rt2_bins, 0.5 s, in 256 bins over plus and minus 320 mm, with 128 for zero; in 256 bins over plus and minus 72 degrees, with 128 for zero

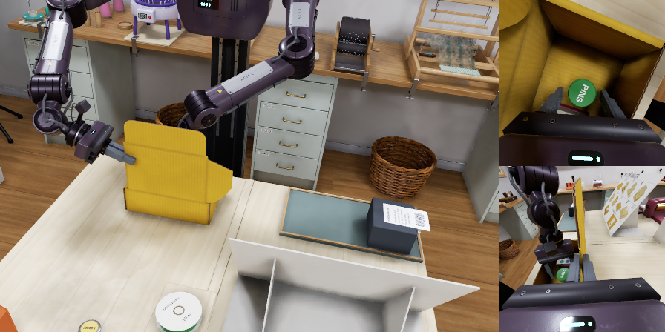R 601 -117 178, -3 93 -37, 100 3 0, 5. L 517 -43 23, 6 -25 -97, -97 -25 1, 70. Base. Camera 1446 263 804, -81 -8 -57, -15 99 8

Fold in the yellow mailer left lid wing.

0 128 128 128 128 128 128 255 128 128 142 129 128 128 92 128 128 128
